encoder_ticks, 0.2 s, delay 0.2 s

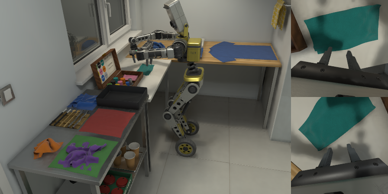R joints 86 25 -88 69 94 -94 -110, 517 -141 79, -15 3 -99, 43 90 -4, 46. L joints 84 7 -89 102 77 -87 69, 368 -68 80, 11 -9 -99, -43 -90 3, 46. Torso joints 358. Base. Camera -242 2148 959, 25 -84 -48, -96 -26 -5
3026,2338,1045,2838,3115,982,793,46,3002,2130,1037,3204,2927,1059,2834,46,358,0,0,2048

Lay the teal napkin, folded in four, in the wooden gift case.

3012,2318,1047,2869,3112,982,685,46,3001,2065,1018,3153,2898,1044,3007,46,359,0,0,2048
